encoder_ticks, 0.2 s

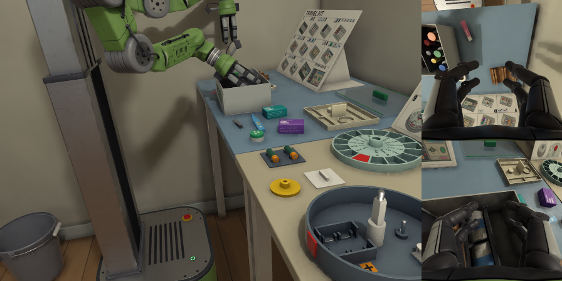R joints -52 -23 30 86 97 100 -54, 443 -50 875, 71 -36 -60, -31 -93 19, 47, tips 18 -32 147, 18 31 146, -18 32 147, -18 -32 147. L joints 15 -30 88 56 62 -150 -47, 440 291 995, 0 -1 -100, 8 100 -1, 45, tips 19 30 147, 18 -30 146, -18 -31 146, -18 31 147. Torso joints 777. Base. Camera 167 -1030 1147, 10 91 -41, 98 -16 -11
1454,1790,2393,3022,3153,3186,1437,47,18,-32,147,18,31,146,-18,32,147,-18,-32,147,2215,1705,3048,2681,2756,339,1509,45,19,30,147,18,-30,146,-18,-31,146,-18,31,147,777,0,0,2048

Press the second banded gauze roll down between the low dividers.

1456,1788,2398,3025,3153,3192,1424,47,18,-32,147,18,31,147,-18,32,147,-18,-38,148,2215,1706,3049,2681,2756,339,1510,45,19,31,147,18,-30,146,-18,-31,146,-18,31,147,777,0,0,2048
